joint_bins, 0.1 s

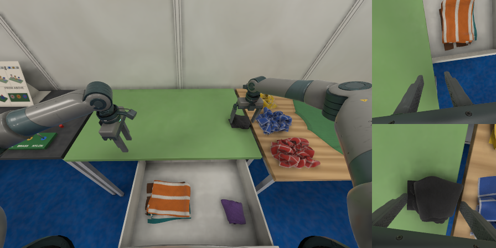R joints 86 35 -111 62 98 -67 25, 733 -354 830, 0 -1 -100, 2 -100 1, 127. L joints 66 54 -68 128 80 -100 -18, 476 264 953, 1 0 -100, -100 -2 -1, 51. Torso joints 743. Base. Head 0 48. Camera 135 0 1467, 67 0 -75, 0 -100 0

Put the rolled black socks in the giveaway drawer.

128 128 128 129 128 128 129 252 128 128 128 128 128 128 128 101 128 128 128 128 128 128
